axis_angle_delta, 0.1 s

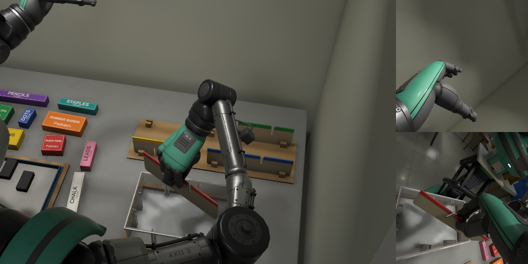R 421 -202 154, 0 14 -99, -98 22 3, 0, tips 15 38 124, 24 52 126, 7 52 126, -10 41 59, -21 40 54. L 502 32 555, 58 -81 12, -78 -59 -23, 96, tips 15 12 123, 21 -106 124, 4 -106 125, -13 -107 122, -28 -104 102. Camera -200 -545 1158, 58 28 -76, 45 -89 2

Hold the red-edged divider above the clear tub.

right position: -2.4 -1.3 -0.2; rotation: -0.01 0.03 1.00 15.5; thumb: 0.1 0.6 -0.2; index: -0.1 -0.3 -0.1; middle: 0.0 -0.2 -0.2; ring: 0.0 0.0 0.0; little: 0.1 -0.1 0.0
left position: 0.0 0.0 0.0
